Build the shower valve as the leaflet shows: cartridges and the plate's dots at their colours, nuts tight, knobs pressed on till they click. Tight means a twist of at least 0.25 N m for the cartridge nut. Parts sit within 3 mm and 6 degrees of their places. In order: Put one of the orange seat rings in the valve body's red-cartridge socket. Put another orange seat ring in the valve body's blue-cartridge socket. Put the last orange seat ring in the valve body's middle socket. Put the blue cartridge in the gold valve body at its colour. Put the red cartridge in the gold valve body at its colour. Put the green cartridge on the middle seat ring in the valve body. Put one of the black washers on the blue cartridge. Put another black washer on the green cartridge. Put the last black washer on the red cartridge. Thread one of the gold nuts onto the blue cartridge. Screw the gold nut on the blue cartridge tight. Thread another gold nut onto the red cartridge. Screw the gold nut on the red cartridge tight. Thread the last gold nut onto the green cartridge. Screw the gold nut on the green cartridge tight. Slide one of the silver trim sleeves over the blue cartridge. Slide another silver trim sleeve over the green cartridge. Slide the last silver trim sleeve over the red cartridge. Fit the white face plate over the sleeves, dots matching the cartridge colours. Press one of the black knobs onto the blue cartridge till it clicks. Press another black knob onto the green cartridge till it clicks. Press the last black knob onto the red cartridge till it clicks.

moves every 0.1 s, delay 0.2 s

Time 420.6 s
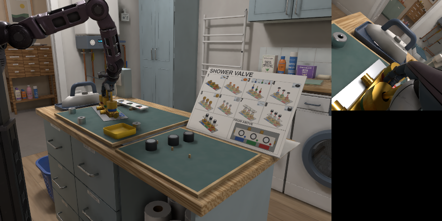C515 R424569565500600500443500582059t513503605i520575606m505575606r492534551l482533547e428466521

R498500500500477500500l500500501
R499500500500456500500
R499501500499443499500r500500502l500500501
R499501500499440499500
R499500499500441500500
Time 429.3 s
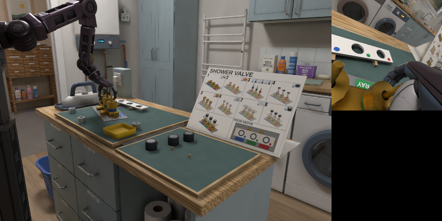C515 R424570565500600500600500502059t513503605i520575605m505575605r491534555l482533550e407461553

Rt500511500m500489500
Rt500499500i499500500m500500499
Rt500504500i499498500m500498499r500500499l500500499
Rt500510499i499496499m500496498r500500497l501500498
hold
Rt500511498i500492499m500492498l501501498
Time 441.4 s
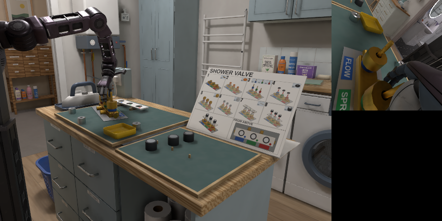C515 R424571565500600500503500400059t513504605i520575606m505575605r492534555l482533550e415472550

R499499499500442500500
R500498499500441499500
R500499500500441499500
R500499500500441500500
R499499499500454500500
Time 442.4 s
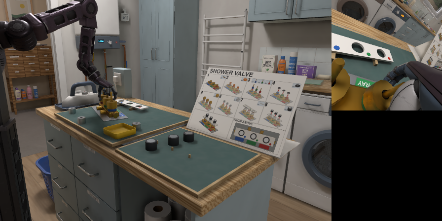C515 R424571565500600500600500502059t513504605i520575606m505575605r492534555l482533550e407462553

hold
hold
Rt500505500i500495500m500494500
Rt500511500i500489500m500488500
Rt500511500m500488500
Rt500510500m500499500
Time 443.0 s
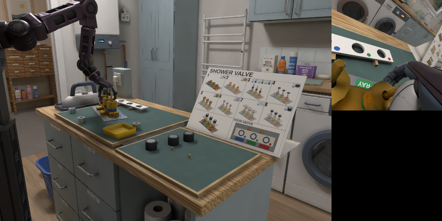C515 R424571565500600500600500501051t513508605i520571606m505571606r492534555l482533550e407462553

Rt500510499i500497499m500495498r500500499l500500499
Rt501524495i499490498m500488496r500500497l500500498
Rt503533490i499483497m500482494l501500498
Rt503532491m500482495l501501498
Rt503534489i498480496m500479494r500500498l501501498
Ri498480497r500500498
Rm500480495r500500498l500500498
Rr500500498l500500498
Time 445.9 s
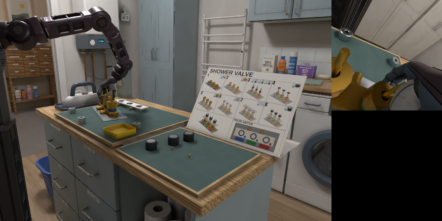C515 R424571565500600500400500494044t512511605i521567606m505567605r491535547l482535543e426475535

R498499499500521499500
R498499500500521500500
R498499500501521500500t509536489i496483496r500501500
R498499500500521499500
R498498500500521499500t512536488
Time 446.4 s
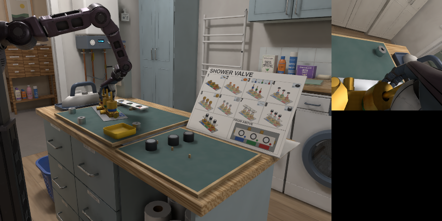C515 R424571565499600500403499526043t508511604i522566606m505567606r491535547l482535543e427472531

R498499500500521500500
R498499500500522500500t515537489
R498498499500522499500
R498498499500522499500t517537489
R498499499500522500500t519537488
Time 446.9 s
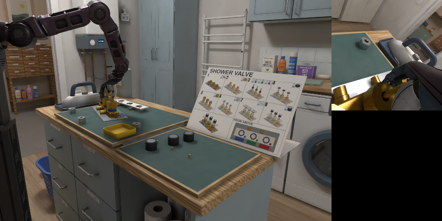C515 R424571565499600500419500558043t505511604i520566605m505566606r491536547l482535543e427468527

R498498499500523500500
R498498499500519499500t522538488
R498499498
Rt522536488i497482496m500486495
Rt522534489i497483497m500487496
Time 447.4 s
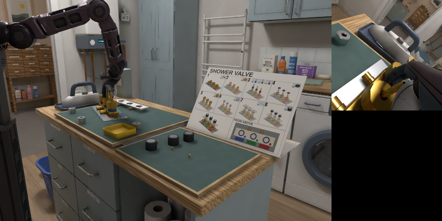C515 R425571566500600500442500581040t505513604i520567605m505564605r491536547l482535543e428467522

Rt522533490m500488496
Rt514525494i498487498m500491497
Rt506508500i500496500m500497500
Rt500499500i501501500m500501500
Rt501497500i501503500m500503500
Rt502496500i500505500m500504500
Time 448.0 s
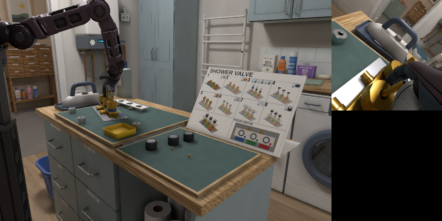C515 R425571565500600500443500582043t502511604i519568605m504566605r491536547l482535543e428467521

R498499498500500500500t507489500i500512500m501511500r500498502l500499503
Rt509490500i501508500m501511499r500499503
Rt508494501i501501500m501507500r500498506l501498505
R499499501500498500500t504501501i501497500m501500500l500500503
R499497501500490500500m500497500r500500503l500500503
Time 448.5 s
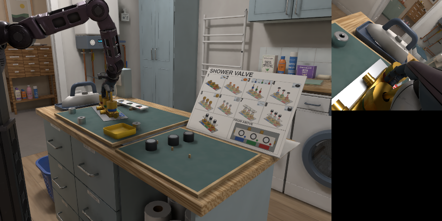C515 R424571564500600500443500582066t511500604i520578605m505578605r491535550l482534546e428467521

R499495501500478499500t500503500r500500502l500500501
R499494500500464499500r500500502l500500501
R498492500500454500500
R498491499499448500500l500500501
R499490499499446500500e494510523
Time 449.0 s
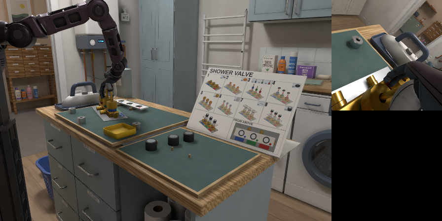C515 R424568565500600501413500550060t512503604i520575605m505576605r491534555l481534549e426467528

R499490499500445500500e493509522
R499490500500445500500
R499489500500446500500
R499489500500447499500
R499490500500446499500
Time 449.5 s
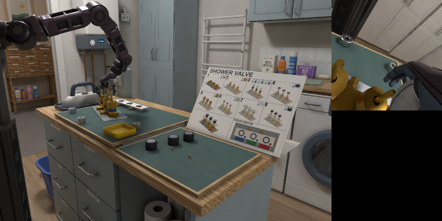C515 R424563565500600500409500459060t512503604i520575605m505576605r491534555l481534549e423470538

R499490500500445499500e481490523
R499490500499446500500e473482525
R498489499499446500500e472478522
R498489499500446500500e476478513
R499489499500445500500e482478504
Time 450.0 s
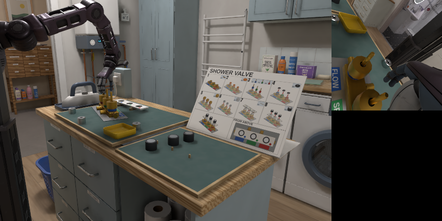C515 R424559565500600500479500402060t512503604i520575605m505576605r491534555l481534549e413464549

R500489499500446500500e485478499
R500489499500447499500e488477495
R500490499500445499500e498480486
R500489498500446500500t500506500i500496500m500495500l501499501e505483478
R505484491501462500500e510483470
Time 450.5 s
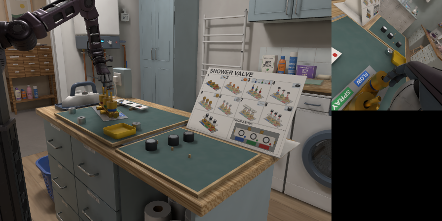C515 R424553565500600500568500426060t512503604i520575605m505576605r491534555l481534549e406452547

R512480481501482500500i500496500m500495500e513484464
R521487468500497500500t500501500i500499500m500499500e513489466
R528498458500503500500t501510500i500495500m500495500r500500499l500500499
R531505453500505499500t500501500i500497500m500498500r500500501l501500500
R532506452500506499500t501511499i499494500m500494499r500500499l500500499
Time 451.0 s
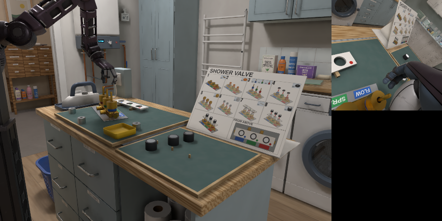C515 R432548553499600500588501453048t513510604i520571605m505570605r491534555l482533550e411445531

R532505451499506499500t500497500i500501500m500501500r500500501l500500501
R532505452499505499500i500501500
R532505452499505499500
R532505452500505500500
R533505451500505500500e508506490
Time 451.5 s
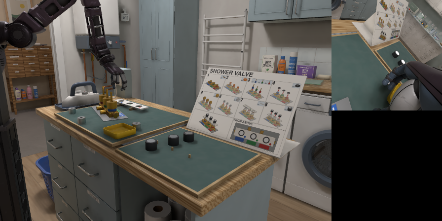C515 R448551529500600500584500445044t513511604i520568605m505569605r492534556l482533550e415444522

R532506452500505499500t500499500e508509497
R531512453499506499500e514516496
R528520458499506499500e520524492
R523532467
R515540478
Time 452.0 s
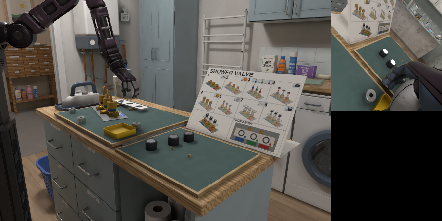C515 R464557506499600500578501438046t513510604i520568605m505569605r491534556l482533551e421450517

R506537489
R501528497
R499515501
hold
hold
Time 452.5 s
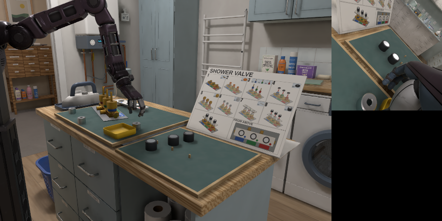C515 R468572499500600500578500437046t513510604i520568605m505569605r491534556l482533551e429464514

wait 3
R498499501
hold
hold
R499499500
hold
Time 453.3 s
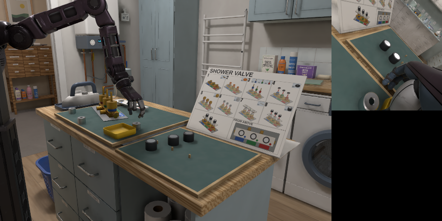C515 R468572500500600500578500437046t513510604i520568605m505569605r491534556l482533551e429464514

hold
R499505500
R499512501
R499519501
R499521501
R499519500
R498514500
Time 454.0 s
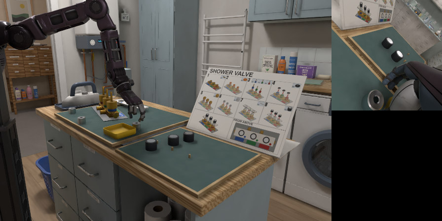C515 R468578500500600500578500437046t513510604i520568605m505569605r491534556l482533551e431470515

R498507501
hold
R499500500
Rt500506500i500494500m500494500
Rt500512500i500488500m500488500
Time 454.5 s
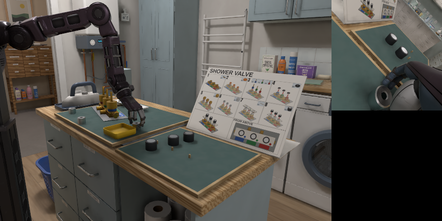C515 R468582500500600500578500437046t513510604i520568605m505569605r491534556l482533551e432474516

Rt500503500i500497500m500496500
Rt500506499i500498499m500498499r500500499l500500499
Rt501510498i499496499m500497499r500500497l501500498
Rt501513498i499493499m500494499
Rt501511498l501500498
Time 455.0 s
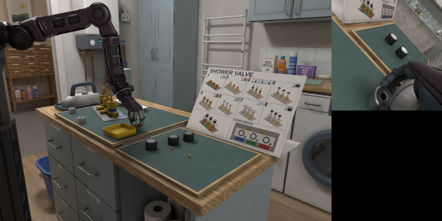C515 R468583500500600500578500437031t513518604i520562605m505562605r492534555l482533550e432474516

Rt501511498i500493499r500500498l501500498
Rm500495499r500500498
Rr500500498l500500498
Rr500500498l500500498
hold
R499493501r500500498l500500498
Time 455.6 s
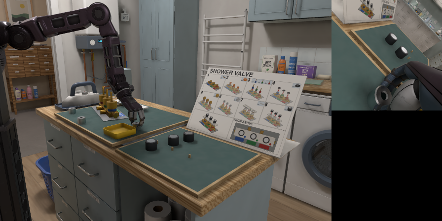C515 R468582500500600500578500437029t513519604i520561605m505560605r492534551l482533546e432474516

R498483502
R494472506
R488464513500498500500m500495498r500501498l500501499
R482463522500495500500
R475466531500491500500
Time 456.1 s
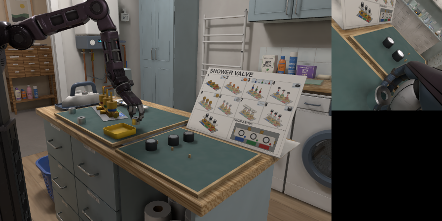C515 R467573502500600500578500437029t513519604i520561605m505560605r492534549l482533544e429465515

R470471538500488500500
R467473542500488500500
R467473543500488500500
R467473542500488501500
R467473543500488501500
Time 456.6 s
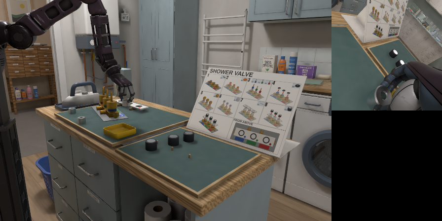C515 R453558520501600500588499452029t513519604i520561605m505560605r492534548l482534544e421450515

R466474543500489501500
R468475541500489500500
R470477538501488500500
R477488529501491500500e497497500
R485502519501495501500e508510501
